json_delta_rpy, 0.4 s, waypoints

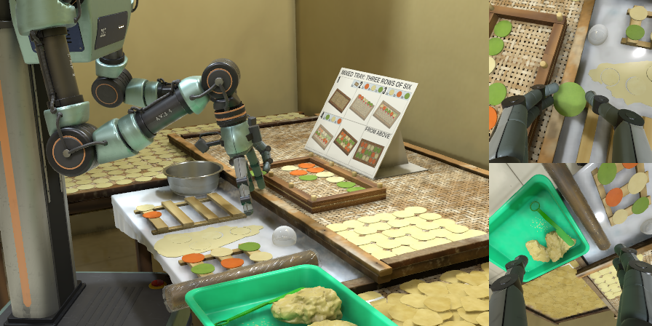R 452 -260 229, 20 0 -98, 0 100 0, 126, tips 0 -75 146, 12 74 147, -12 74 147. L 410 246 130, 40 -31 -86, -74 -67 -10, 43, tips 0 31 145, 12 -26 146, -12 -33 147. Base. Camera 599 -1537 653, -12 96 -27, 99 11 -5

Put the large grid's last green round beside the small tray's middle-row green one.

{"right": {"position": {"x": -0.3, "y": -0.1, "z": 0.1}, "middle": {"middle_x": 0.0, "middle_y": -0.1, "middle_z": 0.0}}, "left": {"position": {"x": 108.3, "y": 46.1, "z": -11.0}, "rotation": {"roll": 0.5, "pitch": 0.0, "yaw": 15.7}, "grip": 0.23, "thumb": {"thumb_x": 0.0, "thumb_y": -5.1, "thumb_z": -0.8}, "index": {"index_x": 0.0, "index_y": 0.1, "index_z": 0.1}, "middle": {"middle_x": 0.0, "middle_y": 8.9, "middle_z": -1.3}}, "base": {"forward": 0.0, "left": -0.1, "turn_left": 0.0}}
